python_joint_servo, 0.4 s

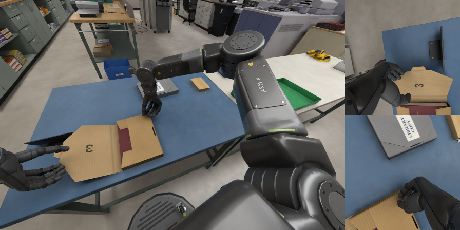R joints 116 31 -122 90 -74 70 -61, 521 -136 48, -22 54 -81, 31 -75 -58, 5, tips 15 37 125, 21 57 125, 4 57 125, -13 57 122, -27 59 109. L joints 97 63 -83 127 -86 85 -2, 404 183 108, 30 -68 -67, 26 -62 74, 53, tips 15 -14 124, 21 -85 125, 4 -78 125, -12 -81 121, -28 -82 109. Torso joints 210. Base. Camera 124 -38 493, 55 -36 -75, -49 -87 6
right.servo_j([2.026, 0.549, -2.123, 1.567, -1.290, 1.218, -1.072])
right.gripper.move(0.005)
right.move_thumb(0.015, 0.037, 0.125)
right.move_index(0.021, 0.057, 0.125)
right.move_middle(0.004, 0.057, 0.125)
right.move_ring(-0.013, 0.057, 0.122)
right.move_little(-0.027, 0.059, 0.109)
left.servo_j([1.701, 1.096, -1.457, 2.222, -1.500, 1.475, -0.031])
left.gripper.move(0.053)
left.move_thumb(0.015, -0.014, 0.124)
left.move_index(0.021, -0.085, 0.125)
left.move_middle(0.004, -0.078, 0.125)
left.move_ring(-0.012, -0.081, 0.121)
left.move_little(-0.028, -0.082, 0.109)
torso.move(0.210)
base.move(0.000, 0.000, 0.000)

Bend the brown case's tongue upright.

right.servo_j([2.017, 0.552, -2.128, 1.566, -1.293, 1.212, -1.074])
right.gripper.move(0.014)
right.move_index(0.022, 0.067, 0.128)
right.move_middle(0.003, 0.066, 0.130)
left.servo_j([1.800, 0.934, -1.369, 2.157, -1.341, 1.575, -0.106])
left.gripper.move(0.049)
left.move_thumb(0.015, -0.015, 0.124)
left.move_index(0.020, -0.077, 0.125)
left.move_middle(0.004, -0.079, 0.125)
left.move_ring(-0.012, -0.080, 0.121)
left.move_little(-0.028, -0.081, 0.109)
